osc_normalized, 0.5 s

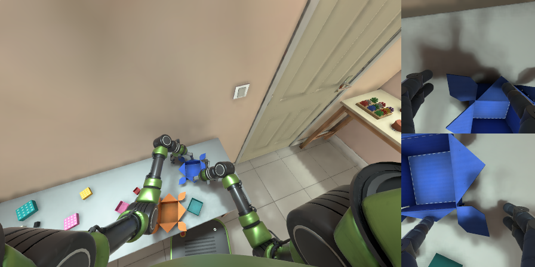R 389 -65 49, 18 5 -98, 2 -100 -5, 109, tips 0 -64 146, 12 62 147, -12 63 147. L 529 63 48, 0 -6 -100, 1 -100 6, 108, tips 0 63 146, 12 -63 146, -12 -62 146. Base. Camera 106 -8 902, 59 -6 -81, -11 -99 0

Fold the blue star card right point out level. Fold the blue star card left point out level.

[0.198, -0.184, 0.372, 0.207, 0.074, 0.020, -0.74, 0.000, -0.009, 0.004, 0.000, 0.000, 0.000, 0.000, 0.000, 0.000, -0.125, 0.183, 0.370, -0.210, 0.004, -0.008, -0.73, 0.000, 0.010, 0.001, 0.000, 0.000, 0.000, 0.000, 0.000, 0.000, 0.000, 0.000, 0.000]
